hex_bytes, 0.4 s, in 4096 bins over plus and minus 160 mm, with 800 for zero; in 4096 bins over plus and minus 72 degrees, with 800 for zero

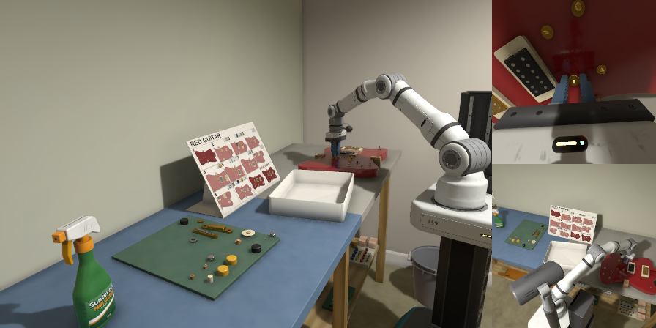R 444 439 1701, 0 100 1, -80 0 -60, 20. Base. Camera 501, -1 26 96, 100 5 0

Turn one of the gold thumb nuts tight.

7FF800800804809D5CDFB800800800
